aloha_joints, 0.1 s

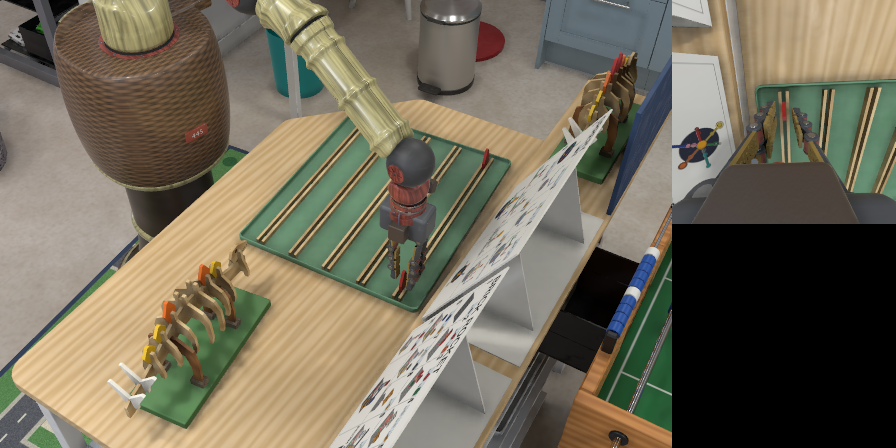R joints -3 64 17 43 0 55 77, 827 35 55, -1 0 -100, -96 -28 1, 26. Torso joints 294. Base. Camera 1472 -710 1171, -53 47 -71, 69 72 -3
[-0.045, 1.121, 0.305, 0.747, -0.005, 0.968, 1.336, 0.20, 0.294, 0.000, 0.000, 0.000]

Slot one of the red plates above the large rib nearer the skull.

[-0.045, 1.120, 0.309, 0.749, -0.005, 0.962, 1.336, 0.20, 0.294, 0.000, 0.000, 0.000]
